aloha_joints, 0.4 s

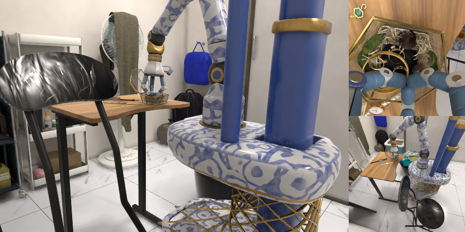R joints -3 11 -8 121 11 52 -156, 418 2 721, -3 12 -99, -80 59 10, 1, tips 0 -10 132, 8 5 132, -5 5 131. Torso joints 273. Base. Camera -406 757 875, 66 -72 -21, -74 -68 2
[-0.053, 0.192, -0.148, 2.103, 0.192, 0.899, -2.715, 0.01, 0.000, -0.010, 0.132, 0.008, 0.005, 0.132, -0.005, 0.005, 0.131, 0.273, 0.000, 0.000, 0.000]

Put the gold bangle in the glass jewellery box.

[-0.052, 0.190, -0.148, 2.106, 0.193, 0.896, -2.716, 0.06, 0.000, -0.014, 0.132, 0.011, 0.007, 0.132, -0.008, 0.007, 0.132, 0.274, 0.000, 0.000, 0.000]
